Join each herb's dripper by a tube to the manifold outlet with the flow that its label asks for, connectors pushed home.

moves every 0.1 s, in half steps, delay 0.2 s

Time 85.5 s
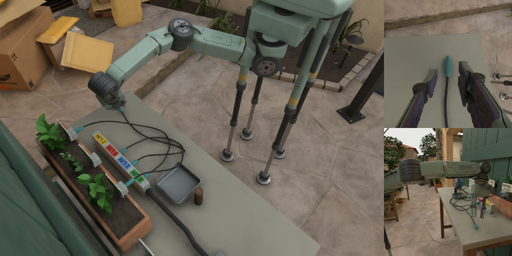C552 R426699438490586550580477556034e489648477

R498506504500500500492
R496518512
R497530517500500500487
R498536516
R500532512500502500500
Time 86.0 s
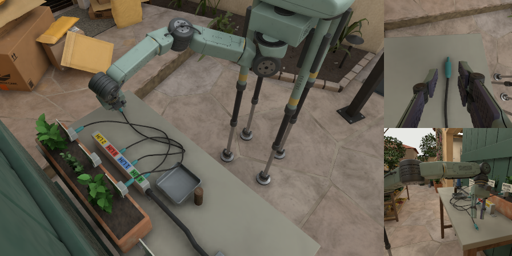C552 R425701439490586550580478556031e489648479

R501524509
R502516503
R503510501
R500506500
hold
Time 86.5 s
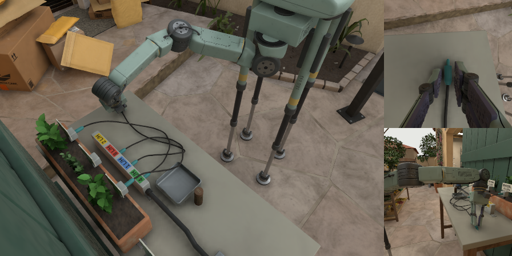C552 R425709442490586550580478555021e488651482

R500502500500500500479
hold
hold
hold
hold
hold
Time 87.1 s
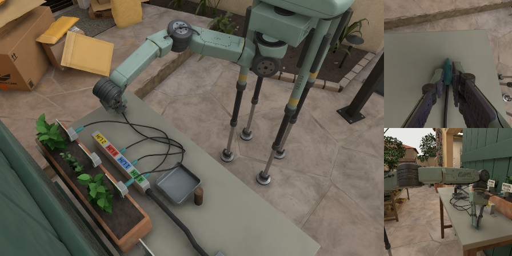C552 R425709442490586550580478555013e488651482

hold
hold
hold
hold
R501484494
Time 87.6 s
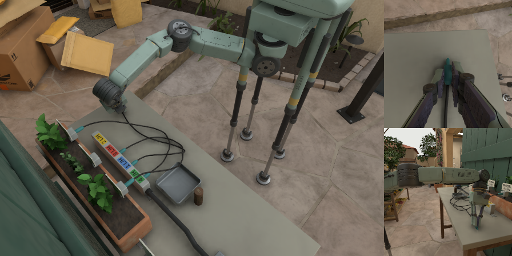C552 R425709442490586550580477555012e488651482

R506466487500498500500
R512454475502488499500
R517452467503478498500
R516456463505470497500
R515466464504466495500
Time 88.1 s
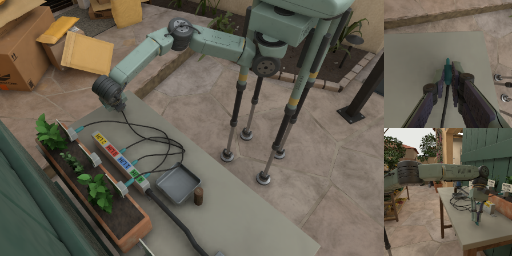C552 R427703439488586550578477558012e489648480

R515474464504464495500
R515476464505464497500
R515476461505464497500
R514476460505466497500
R516478458505464497500
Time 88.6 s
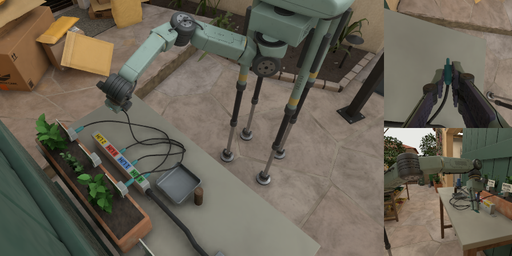C552 R431694429475584548555472579012e491642478

R516480458505464497500
R514482460505464497500
R513482458506466498500
R512482456506464498500
R514482455506464498500
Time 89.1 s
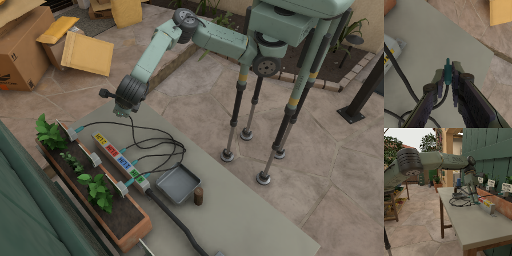C552 R435688418463583541525466591012e493637476

R512484456504464499500
R512484456506464501500
R509486456506466501500
R511488455506464501500
R508488454506464501500e494510494
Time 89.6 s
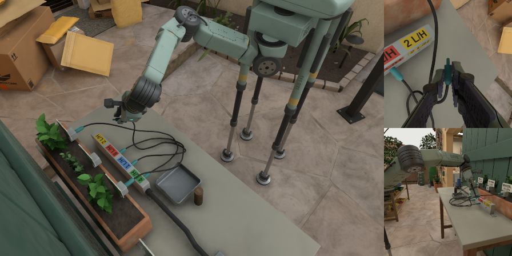C552 R438683405450581531493460592012e494634473

R508488454506464501500e488524493
R505490453506466501500e493516493
R504490452505464504500e497506492
R503490450505464504500e494514492
R500492450505464504500e490526492
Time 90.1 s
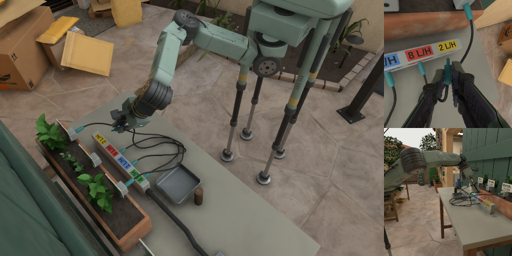C552 R441680392441579517464455582012e493636471

R494496444504466502500e492522481
R488500441502472503500
R480504448501484502500
R478508459501494502500
R486506478
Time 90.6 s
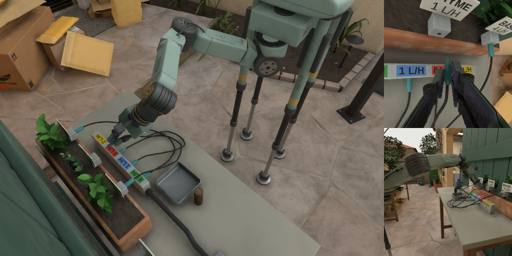C552 R440678378436577501442450564012e492641466

hold
hold
hold
hold
R497498495
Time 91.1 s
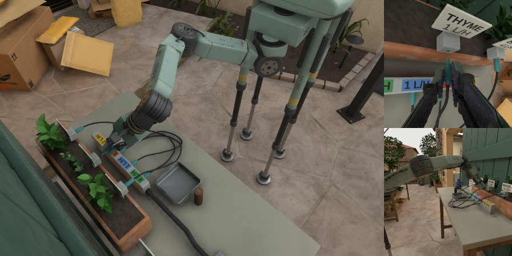C552 R437679372435576500440450562012e492642461

R491498489499498498500
R488500489
R489500491
R490500488
R488500486
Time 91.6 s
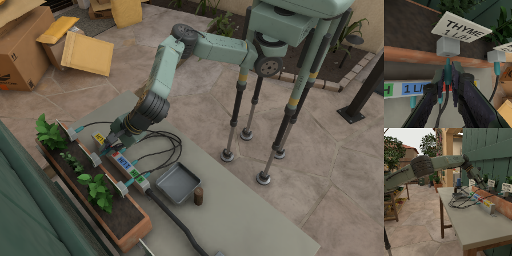C552 R435679370436577499439450562012e492643459

R488500489
R489502491499500503510
R490502492499500503506
hold
hold
